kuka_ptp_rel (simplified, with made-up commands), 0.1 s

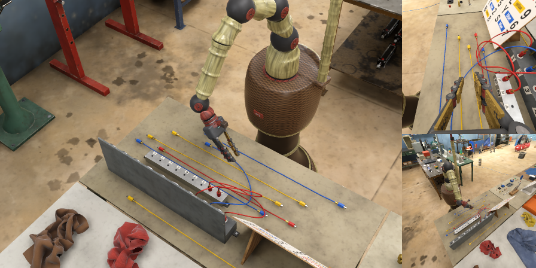R joints 4 22 32 96 53 50 41, 552 137 156, -5 61 -79, 100 6 -1, 28. Torso joints 277. Base. Camera 1509 977 1792, -44 -48 -76, -69 72 -6

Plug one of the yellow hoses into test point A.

PTP_REL {A1 -3.32, A2 0.07, A3 -1.08, A4 -0.54, A5 -6.06, A6 -0.53, A7 1.53}
